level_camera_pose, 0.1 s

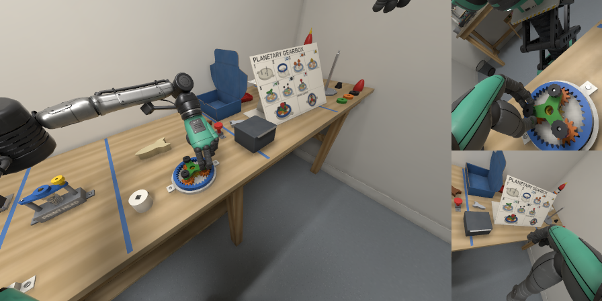R 238 -3 264, -1 100 1, 9 -1 100, 96, tips 15 -12 123, 21 106 124, 4 106 125, -13 107 122, -28 104 102. L -96 328 327, -1 100 0, -49 0 87, 20, tips 15 -30 124, 24 -64 125, 6 -66 125, -10 -42 56, -22 -42 51. Base. Camera 384, -5 66 75, 100 7 0
R560499316499600501509499600096t500500500i500500500m500500500r500500500l500500500 L476582332499600500451500587020t500500500i500500500m500500500r500500500l500500500 B500500500

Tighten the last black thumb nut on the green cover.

R559499316 L476582332499600500420499560022t501501500i500497500m500498500l501500500
